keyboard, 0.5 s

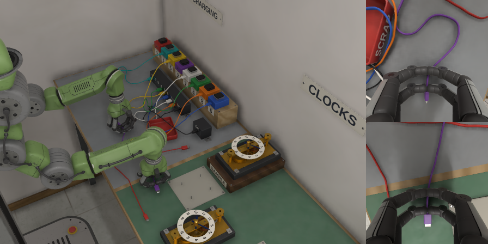R -114 1157 938, -5 99 15, 94 0 33, 0, tips 18 -5 132, 18 5 132, -18 8 129, -18 -7 129. L -252 1151 1203, 9 99 -12, -79 0 -61, 0, tips 19 4 131, 18 -5 131, -18 -7 129, -18 7 129. Base. Camera 1966, 0 68 74, 100 1 0

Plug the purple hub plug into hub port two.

R> a35 r98 w11 k9 q22 l6 index 0 -1 -2 middle 0 -1 -2 ring 0 1 -2 L> a39 r86 w52 i9 e27 j4 thumb 0 11 13 index 0 -14 20 middle 0 -15 17 ring 0 14 17
